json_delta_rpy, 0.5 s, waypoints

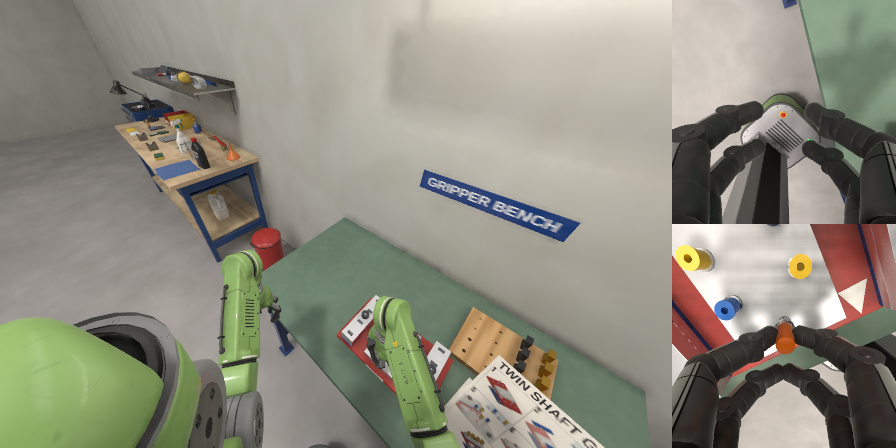R 415 -9 141, 1 0 -100, -78 -62 -1, 9, tips 19 -11 146, 18 14 146, -18 4 146, -18 -7 146. L 376 368 208, 0 0 -100, 71 -71 0, 33, tips 18 24 147, 18 -25 147, -18 -25 147, -18 25 146. Base. Camera 113 29 903, 72 25 -64, 33 -94 0

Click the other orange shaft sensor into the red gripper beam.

{"right": {"position": {"x": -0.4, "y": 0.1, "z": -4.9}, "rotation": {"roll": -0.7, "pitch": 0.4, "yaw": 0.5}, "grip": 0.00, "thumb": {"thumb_x": 0.0, "thumb_y": 13.1, "thumb_z": -5.8}, "index": {"index_x": 0.0, "index_y": -18.2, "index_z": -8.9}, "middle": {"middle_x": 0.0, "middle_y": -18.9, "middle_z": -11.1}, "ring": {"ring_x": 0.0, "ring_y": 18.4, "ring_z": -9.4}}, "left": {"position": {"x": 0.0, "y": -0.2, "z": 0.1}, "thumb": {"thumb_x": 0.0, "thumb_y": 0.6, "thumb_z": -0.4}, "index": {"index_x": 0.0, "index_y": 0.3, "index_z": 0.1}, "middle": {"middle_x": 0.0, "middle_y": 0.8, "middle_z": 0.1}, "ring": {"ring_x": 0.0, "ring_y": 0.1, "ring_z": -0.1}}, "base": {"forward": -0.1, "left": 0.2, "turn_left": 0.0}}
